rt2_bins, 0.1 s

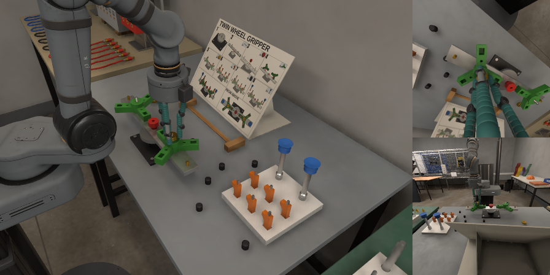R 411 -53 975, -1 3 -100, -96 27 2, 30. Base. Camera 106 -686 1523, 43 65 -63, 83 -56 0

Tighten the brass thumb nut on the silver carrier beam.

0 128 128 128 129 128 114 220 128 128 128
